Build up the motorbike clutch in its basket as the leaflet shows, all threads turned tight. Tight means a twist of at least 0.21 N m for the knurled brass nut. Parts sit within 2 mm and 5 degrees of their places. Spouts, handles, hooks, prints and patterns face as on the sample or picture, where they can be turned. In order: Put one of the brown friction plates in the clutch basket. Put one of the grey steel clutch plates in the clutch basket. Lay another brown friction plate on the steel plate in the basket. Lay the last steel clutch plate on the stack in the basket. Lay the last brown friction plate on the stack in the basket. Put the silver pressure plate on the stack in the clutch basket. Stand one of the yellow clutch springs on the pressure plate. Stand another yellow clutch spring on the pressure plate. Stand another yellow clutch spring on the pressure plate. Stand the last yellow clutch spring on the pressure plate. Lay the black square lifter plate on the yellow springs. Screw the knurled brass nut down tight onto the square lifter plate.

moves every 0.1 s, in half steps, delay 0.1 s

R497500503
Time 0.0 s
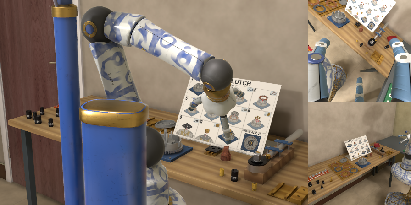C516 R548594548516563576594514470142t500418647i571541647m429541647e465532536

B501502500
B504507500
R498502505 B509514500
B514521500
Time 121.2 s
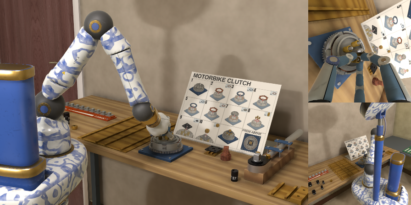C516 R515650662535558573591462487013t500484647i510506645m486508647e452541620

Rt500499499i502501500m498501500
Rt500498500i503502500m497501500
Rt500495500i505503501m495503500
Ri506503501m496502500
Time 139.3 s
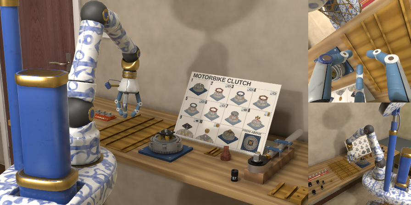C516 R470640694492599488510512599038t500473646i523513646m477513646e447533635

R413500556507474501500t500504499i496498499m504498499
R414502558507474501500t500499501i502501501m499501501
R413504556506472499500
R413506556506470499500
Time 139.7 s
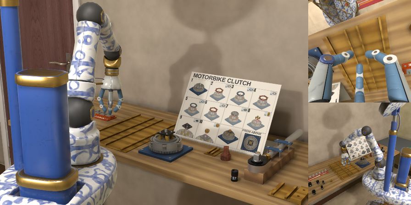C516 R451640707494599492489507599033t500475646i521512646m479513646e443535640

R415512555506470499500t500499500
R415520555506472499500
R417528554508472499500e477530547
R421536553508470499500
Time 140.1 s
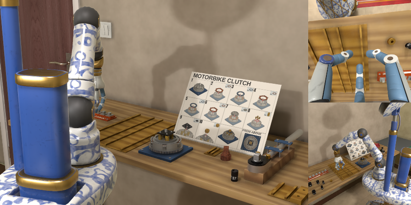C516 R431644721497600495465503593036t500474647i523513647m477513647e436541652

R422546552505470498500
R426552550505472498500
R432550543506474499500
R442546537506478499500
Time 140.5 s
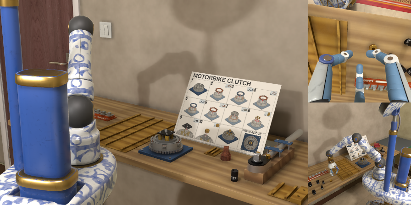C516 R415654732499600498445501584036t500474647i523513647m477513647e429551663

R459534527505484498500
R474522516504490498500
R487510506
R496504500
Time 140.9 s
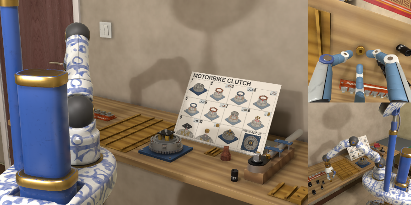C516 R408659736500600500438500579036t500474647i523513647m477513647e426556667

hold
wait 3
R500502500
hold
hold
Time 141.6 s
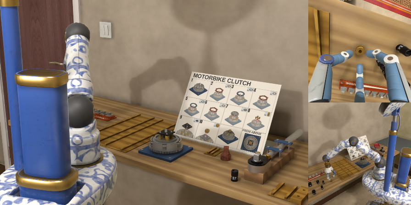C516 R409659736500600500438499579036t500474647i523513647m477513647e426556667

hold
R497512499
R495524498
R494532496
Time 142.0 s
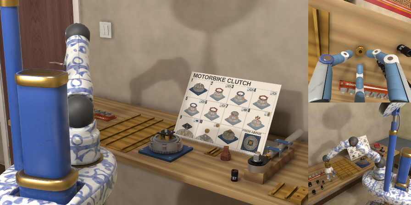C516 R408662736500600500439500579036t500474647i523513647m477513647e426557668

R496534495499498498500
R496530495
R495524498
R497514497
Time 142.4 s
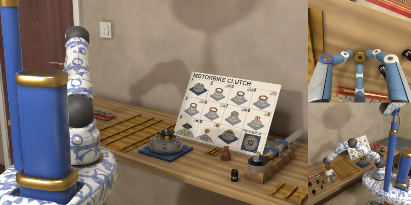C516 R408668736500600500438500578036t500474647i523513647m477513647e425559670

hold
hold
Rt500503500i497499500m502498500
Rt500509500i493496500m507496500
Rt500502499i498499499m502499499
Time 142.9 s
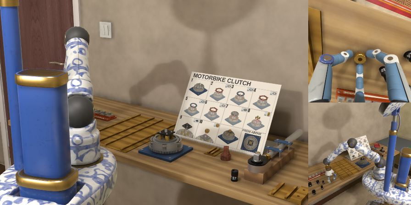C516 R408668736500600500438500578034t500475647i522513647m478512647e425560670

Rt500505498i493496497m507496497
Rt500508497i489493495m511494495
Rt500509497i488493495m512493495
hold
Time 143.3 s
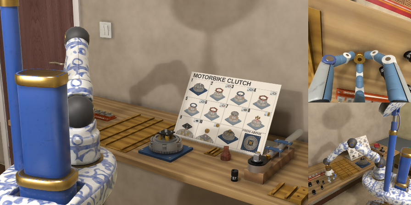C516 R408668736500600500438500578023t500480646i517510646m483510645e425560670

hold
R497490499t500509496i488494495
R499474498
R508452492i488494494m511493494
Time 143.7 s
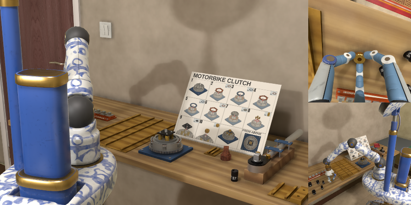C516 R408667736500600500438500578023t500480646i517510646m483510646e425558669

R520436485500498500500m512493494
R542434471i488493494
R558438459500498500500
R568444452499496498500
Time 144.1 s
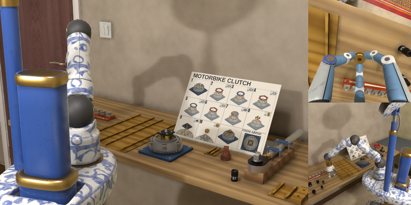C516 R413655732500600500437500578023t500480646i517510646m483510646e429551663

R572450450
R576462449497498499500
R579472445498498501500
R581482442499496498500
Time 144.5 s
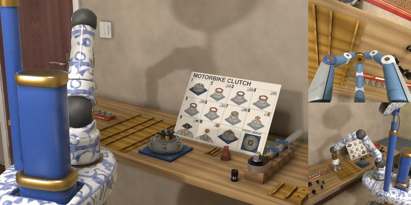C516 R430644722500600500435500576023t500480646i517510646m483510646e436540650

R584490443499496498500
R582498444
R582500444497498499500
R584500443
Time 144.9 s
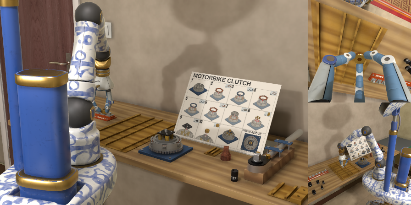C516 R451641708500600500433500575023t500480646i517510646m483510646e443534637

R582502444499496498500
R582502444
R582500444499498498500
R582500444499498498500
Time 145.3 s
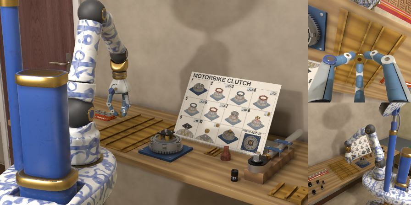C516 R468641698501600500432500573023t500480646i517510646m483510646e446532631

R582502444497498499500
R582500444497496499500
R582500444
R582500444499498498500
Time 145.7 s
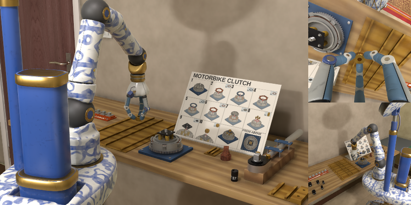C516 R488641685501600500430501571023t500480646i517510646m483510646e449531627

R581502446501498497500
R574502450501498497500
R565502454499498498500
R546504466
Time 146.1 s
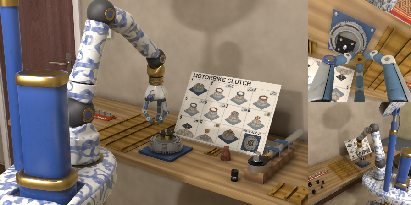C516 R508641672501600500429501570023t500480646i517510646m483510645e456532624

R527506482
R509504491
hold
hold
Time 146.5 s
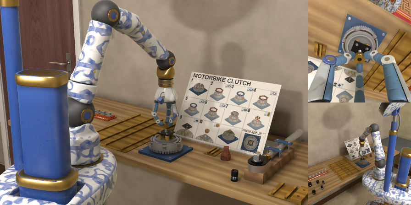C516 R514642669502600499428501570023t500480646i517510646m483510646e458532624

hold
R497500499500498500500
hold
R496506500
